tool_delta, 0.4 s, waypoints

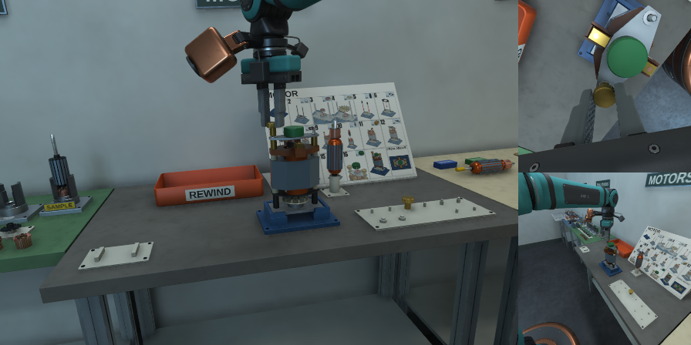R 22 91 683, 0 100 0, 80 0 -60, 23. Base. Camera 313, -2 28 96, 100 6 0

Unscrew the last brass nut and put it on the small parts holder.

R500500500500500401489 B500500500
